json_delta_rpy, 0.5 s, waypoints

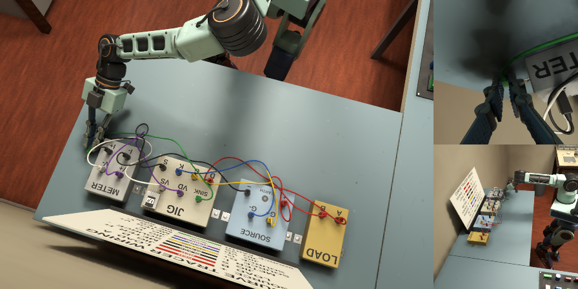R 697 -128 827, 76 9 -65, -12 99 0, 11. Base. Camera 729 342 1772, -23 -18 -95, -58 81 -1

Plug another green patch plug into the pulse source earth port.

{"arm": {"position": {"x": -0.1, "y": -0.6, "z": 28.4}, "rotation": {"roll": 0.0, "pitch": 0.0, "yaw": -0.1}, "grip": 0.00}}
